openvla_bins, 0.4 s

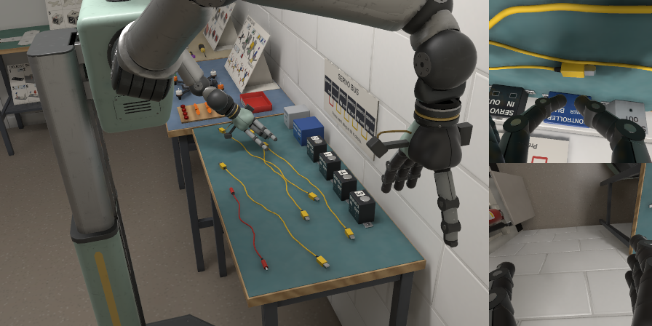R 275 67 762, 6 86 50, -23 -48 85, 126, tips 0 -75 145, 23 74 147, 0 74 147, -23 74 147. L 76 -106 1852, 74 51 44, -23 -42 88, 8, tips 0 14 145, 23 -103 129, 0 -12 147, -23 -96 134. Base. Camera 888, -6 -86 -50

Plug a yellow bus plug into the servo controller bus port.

128 128 128 128 128 128 255 128 128 128 128 128 128 128 128 128 128 128 128 147 140 145 128 128 128 17 128 128 128 128 128 128 128 128 128 128 128 128 128 128 128
